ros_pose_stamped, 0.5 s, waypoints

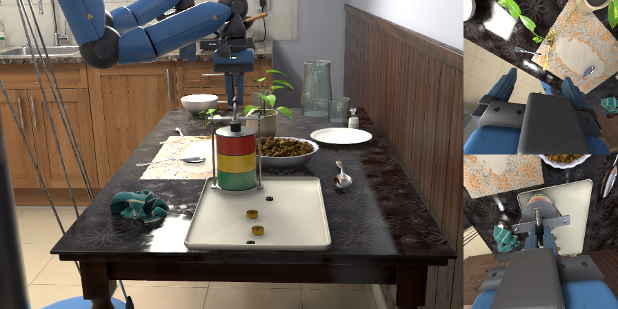R 492 -211 237, 1 0 -100, 92 -39 1, 15. L 515 343 281, 0 0 -100, 0 -100 0, 94. Base. Camera 45 -1526 525, 30 91 -29, 95 -32 -3
right_pose: {position: {x: 0.4917, y: -0.2115, z: 0.2373}, orientation: {x: 0.834, y: 0.552, z: 0.002, w: 0.002}}
right_gripper: {position: 0.0148}
left_pose: {position: {x: 0.5149, y: 0.3433, z: 0.2807}, orientation: {x: -1.000, y: 0.000, z: 0.000, w: 0.000}}
left_gripper: {position: 0.0940}
base: {forward: 0.0000, left: 0.0000, turn_left: 0.000}

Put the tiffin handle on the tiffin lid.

right_pose: {position: {x: 0.4920, y: -0.2113, z: 0.2280}, orientation: {x: 0.834, y: 0.552, z: 0.003, w: 0.002}}
right_gripper: {position: 0.0000}
left_pose: {position: {x: 0.5148, y: 0.3432, z: 0.2810}, orientation: {x: -1.000, y: 0.000, z: 0.000, w: 0.000}}
base: {forward: 0.0001, left: -0.0002, turn_left: 0.000}
